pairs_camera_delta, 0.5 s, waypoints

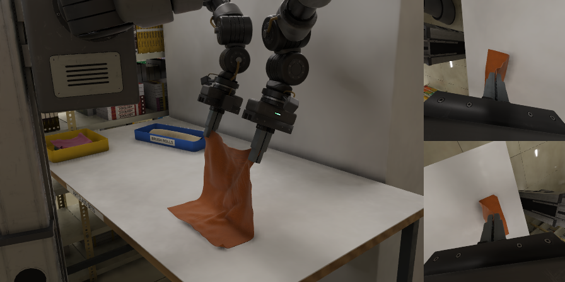R 98 36 937, -32 94 10, -83 -23 -50, 2. L -8 -21 1140, -33 94 10, 84 24 50, 2. Base. Camera 514, -4 -96 -29

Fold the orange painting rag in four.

R: position x=+35 y=+30 z=+27 rotation rx=+0.5 ry=+0.3 rz=-1.2 grip=-2 | L: position x=+35 y=+31 z=+27 rotation rx=+0.4 ry=+0.3 rz=-1.1 grip=-2 | base forward=+0 left=+0 turn_left=+0.0
